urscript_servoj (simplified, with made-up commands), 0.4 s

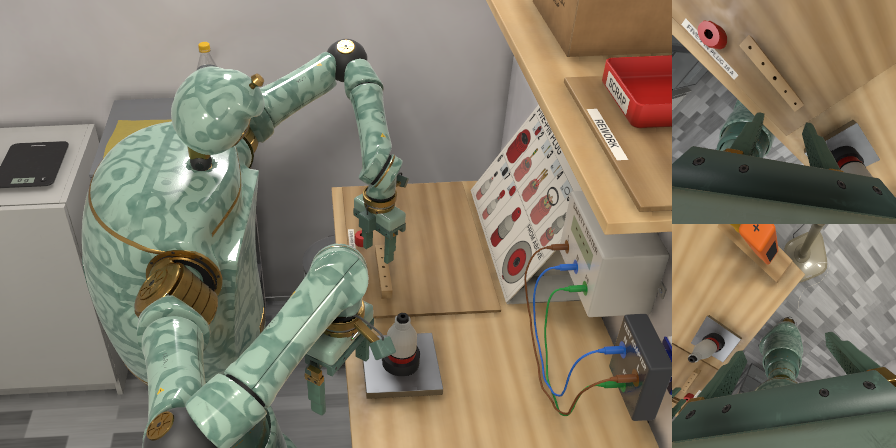R joints 135 77 -97 128 -117 137 -147, 334 -334 312, 0 0 -100, -50 -87 0, 110. L joints 120 43 -121 127 117 -80 146, 385 176 128, -1 -1 -100, 70 -72 0, 55. Torso joints 308. Base. Camera 386 -1090 1216, -6 78 -63, 100 6 -2
right: servoj([2.3510, 1.3440, -1.6851, 2.2316, -2.0356, 2.3867, -2.5697])
right: rq_move(0)
left: servoj([2.0878, 0.7462, -2.1070, 2.2127, 2.0365, -1.4009, 2.5480])
left: rq_move(129)
set_torso([0.308])
set_base([0.000, 0.000, 0.0000])

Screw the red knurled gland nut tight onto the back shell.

right: servoj([2.3556, 1.3425, -1.6843, 2.2311, -2.0370, 2.3929, -2.5722])
left: servoj([2.0898, 1.0683, -2.2173, 2.3006, 1.9180, -1.4506, 2.5681])
set_torso([0.306])
set_base([0.000, 0.000, -0.0002])
